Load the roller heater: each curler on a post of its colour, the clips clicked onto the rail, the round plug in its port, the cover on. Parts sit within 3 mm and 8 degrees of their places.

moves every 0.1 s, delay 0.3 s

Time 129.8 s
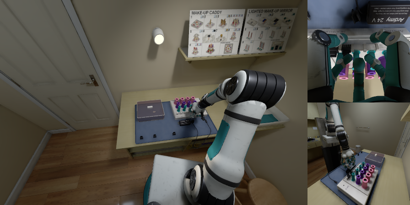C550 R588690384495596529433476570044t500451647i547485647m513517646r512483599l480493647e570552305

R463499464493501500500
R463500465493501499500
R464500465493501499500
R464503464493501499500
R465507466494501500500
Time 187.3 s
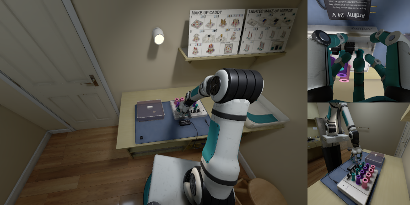C550 R563691386497598522430482569045t500451647i547485646m513517646r512483599l480489646e558551307

R456500472500500500500
R456500472
R455499472501500501500
R455499472
R456500472
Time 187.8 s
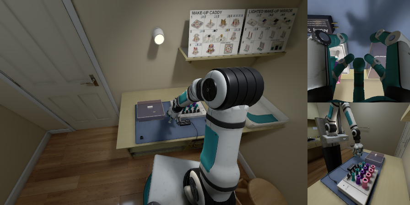C550 R539690371497597523430482569044t500451647i547485646m513517647r512483599l483494646e548546298

R456500472
R455499472501501500500
R455499472
R456500471
R456502471500500501500
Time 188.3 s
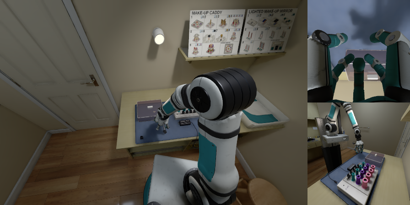C550 R514690356497597524430481569044t500451647i547485646m512517647r512483599l483494646e537543291

R456505472
R458508473500500501500
R466514478
R476520484500500501500
R487520491
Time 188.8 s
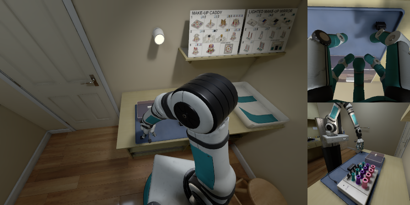C550 R489691341498597526430480569044t500451647i547485646m512517647r512483599l483494646e526544285

R495515496
R500507499
hold
R501499499
hold
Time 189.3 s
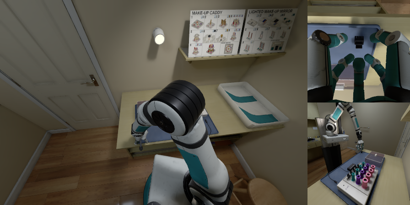C550 R477700334497597526431479569044t500451647i547485646m512517647r512483599l483494646e515549287

R501501499
R501505500500501500500
R501509500
R501512499500501500500
R500513499
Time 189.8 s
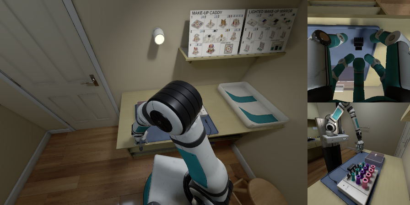C550 R477701334497597526431479569044t500451647i547485646m512517647r512483599l483494646e514550287

R500511499
R501508500
R502504499
hold
hold
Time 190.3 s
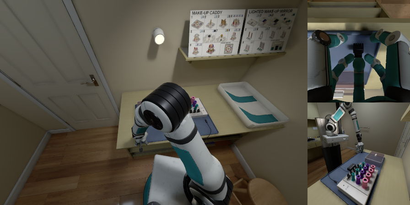C550 R477708334497597526432479570044t500451647i547485646m512517647r512483599l483494646e510554291

hold
Rm496494500l507502500
Rm491488492l514505492
Rm491488492l514505492
Rm491488491l514505491
Rm490489491l513506491
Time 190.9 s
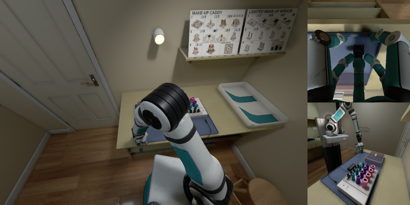C550 R477709334497597526432479570043t500451647i547485646m511515647r512483599l485495647e510554291

Rm488490491l513508491
Rm488491491
hold
hold
R501493500
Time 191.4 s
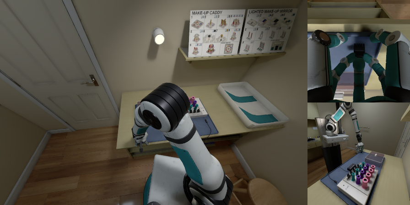C550 R477709334497597526432479570040t500451647i547485646m510510644r512483599l490494644e510554291

R502486501
R507478503
R513472507
R523470513
R533473519501500500500
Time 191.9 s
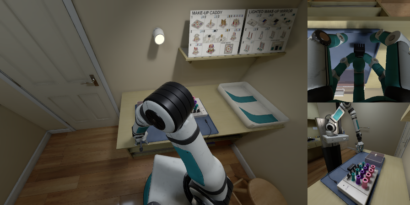C550 R478705334497597526432479570040t500451647i547485646m510510644r512483599l490494644e512553290

R539480524
R541487526
R542492527
R543495527501500500500
R543497527
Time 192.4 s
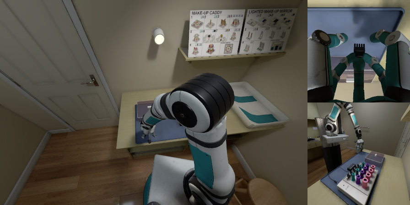C550 R493692344497596527432478570040t500451647i547485646m510510644r512483599l490494644e526544286

R543498527
R543498527501500499500
R543498527
R543498527
R543498527501500500500
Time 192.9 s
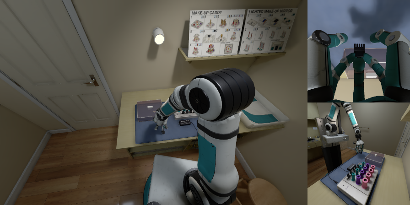C550 R516690360496596527432478570040t500451647i547485646m510510644r512483599l490494644e537543291

R544499526
R544498526
R543499526501500499500
R542499526
R538499522
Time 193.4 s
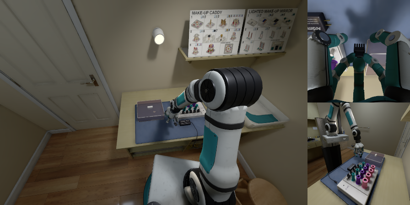C550 R540690375496596528432477570040t500451647i547485646m510510644r512483599l490494644e547546298

R532498519501500500500
R523499513
R515499508
R507499503
hold
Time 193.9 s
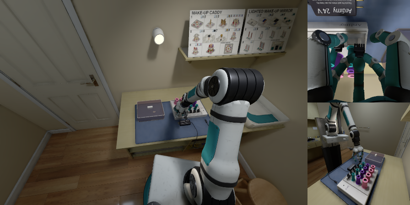C550 R559690388496596529432476569040t500451647i547485646m510510644r512483599l490494644e556550305

hold
R501499499
R501500499501500500500
R501504499503498500500
R502508499504496499500
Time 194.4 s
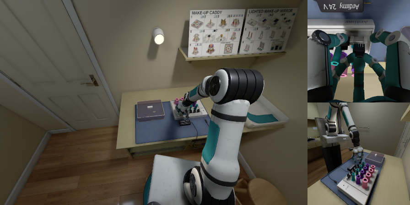C550 R562690389496596529432477569040t500451647i547485646m510510644r512483599l490494644e558551306

R502509499
R501508499
R501508499
R501508499
R501509499
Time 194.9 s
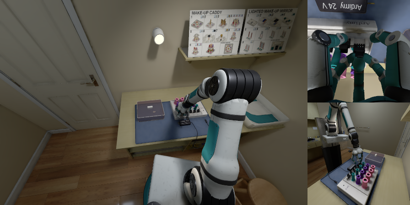C550 R562693389496595532429475566040t500451647i547485646m510510644r512483599l490494644e558552308

R501510499
R501509499
R501511499
R500511499
R500509499
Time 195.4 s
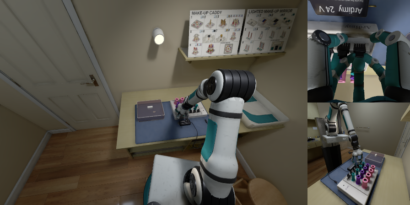C550 R563697390496594533429474566040t500451647i547485646m510511644r512483599l490495644e559555311

R500506499
R500502499
R500498500
R500496500
hold
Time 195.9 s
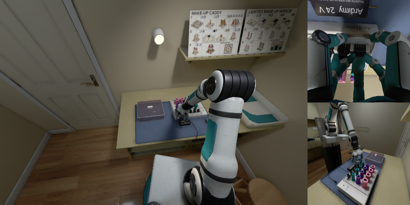C550 R563697390497594534429474566040t500451647i547485646m510511643r512483599l490495644e559555312

hold
R501497499l512509491
hold
Rt500486500i513496500m502503499l496499499
Rt500476500i516495500m504506500l493498500
Ri516495500
Ri516495499m504506500l493498500
